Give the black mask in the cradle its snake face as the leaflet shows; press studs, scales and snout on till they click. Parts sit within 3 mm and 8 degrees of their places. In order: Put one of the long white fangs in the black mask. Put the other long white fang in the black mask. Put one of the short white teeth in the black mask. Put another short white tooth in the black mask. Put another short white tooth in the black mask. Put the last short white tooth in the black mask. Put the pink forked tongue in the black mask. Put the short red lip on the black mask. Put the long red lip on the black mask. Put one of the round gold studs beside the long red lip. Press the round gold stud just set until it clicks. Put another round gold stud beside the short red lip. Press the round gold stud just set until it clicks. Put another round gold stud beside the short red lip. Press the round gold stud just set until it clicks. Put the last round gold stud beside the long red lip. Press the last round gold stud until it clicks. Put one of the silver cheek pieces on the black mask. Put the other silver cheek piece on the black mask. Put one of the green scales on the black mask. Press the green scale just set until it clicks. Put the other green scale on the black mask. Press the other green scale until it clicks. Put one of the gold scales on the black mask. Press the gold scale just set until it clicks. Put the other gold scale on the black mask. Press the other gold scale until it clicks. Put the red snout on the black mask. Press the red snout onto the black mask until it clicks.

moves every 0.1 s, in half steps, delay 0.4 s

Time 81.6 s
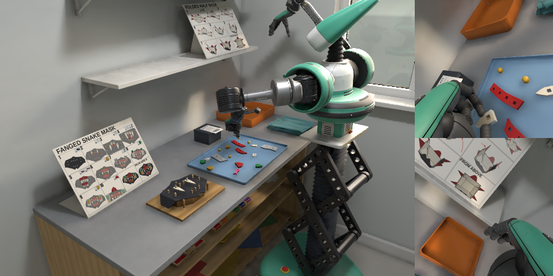C523 R604562766500600500421500562096t515488623i521606624m504606625r487607622l472604602e677575732 L535683679500600500524500403005t518467607i519440608m507455563r490457556l478459551e522601581

L467492439498464500500
L465494438500464500500
L465498438500462500500
L465500438498462500500
L465500438498462501500
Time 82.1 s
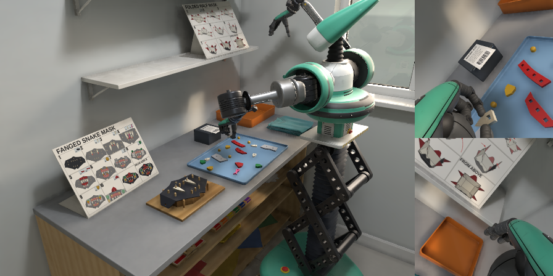C523 R604562766500600500421500562096t515488623i521606624m504606625r487607622l472604602e677575732 L526678662499600500556500417005t518467607i519440608m507455563r490457556l478459551e524600564

L466500436500464502500e514488466
L466500436500464500500
L465500438500462500500
L465502438498462500500
L465500438498462501500
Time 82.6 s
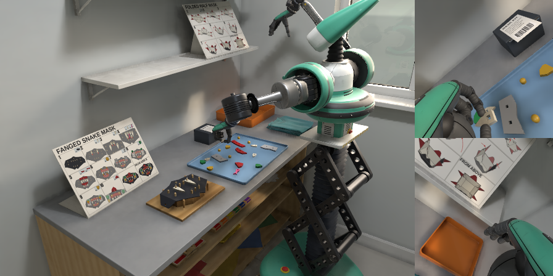C523 R604562766500600500421500562096t515488623i521606624m504606625r487607622l472604602e677575732 L516678645498600499581501441005t518467607i519440608m507455563r490457556l478459551e527599552

L465500438500462502500
L465500438500464500500
L466500436500464500500
L466500436500462502500
L463500438500462502500
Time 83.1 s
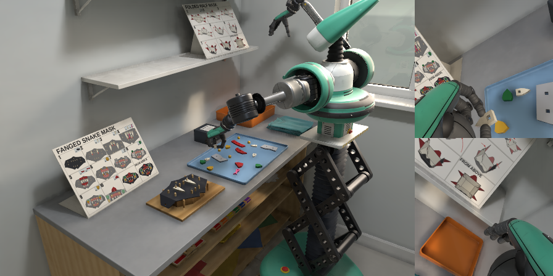C523 R604562766500600500421500562096t515488623i521606624m504606625r487607622l472604602e677575732 L507678629498600499596501472005t518467607i519440608m507455563r490457556l478459551e532597543

L465500438500464500500
L466500436500462500500
L466500436500462502500t502490495i501512493
L465500438500462502500
L465498438500464500500
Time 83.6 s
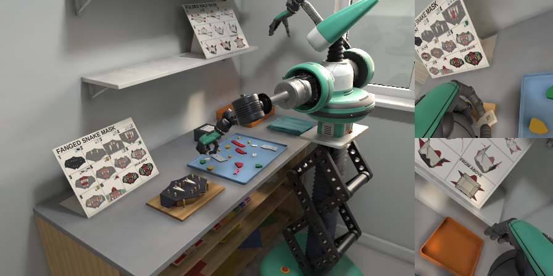C523 R604562766500600500421500562096t515488623i521606624m504606625r487607622l472604602e677575732 L497678612498600499600502506005t518467607i519440608m507455563r490457556l478459551e536595537

L465498438500464500500
L465500438500462502500
L463502438500462502500
L463502438500462500500
L465506438500464500500
